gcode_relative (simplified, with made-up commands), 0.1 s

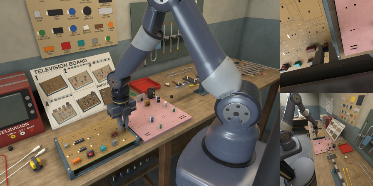R 456 82 52, 0 0 -100, -28 -96 0, 14. Base. Camera -31 540 564, 57 -67 -47, -78 -63 -4

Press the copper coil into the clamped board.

G91 G1 X0.4 Y0.9 Z-2.0 A0.0 B0.0 C0.0 S0.1
